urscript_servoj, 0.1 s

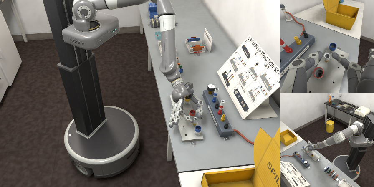R joints -40 76 -40 103 34 -31 136, 752 -61 79, 74 -38 -56, -45 -89 2, 28, tips 0 -27 175, 30 125 157, 0 25 178, -30 125 157. Torso joints 908. Base. Camera 1005 -917 1006, -42 62 -67, 84 54 -3
servoj([-0.6904, 1.3259, -0.6935, 1.8054, 0.5890, -0.5332, 2.3706])
rq_move(208)
set_thumb([0.000, -0.027, 0.175])
set_index([0.030, 0.125, 0.157])
set_middle([0.000, 0.025, 0.178])
set_ring([-0.030, 0.125, 0.157])
set_torso([0.908])
set_base([0.000, 0.000, 0.0000])

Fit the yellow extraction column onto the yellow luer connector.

servoj([-0.6867, 1.3474, -0.6876, 1.7900, 0.6023, -0.5390, 2.3718])
rq_move(221)
set_thumb([0.000, -0.023, 0.175])
set_index([0.030, 0.125, 0.156])
set_middle([0.000, 0.020, 0.178])
set_ring([-0.030, 0.124, 0.157])
set_base([0.000, 0.000, -0.0002])
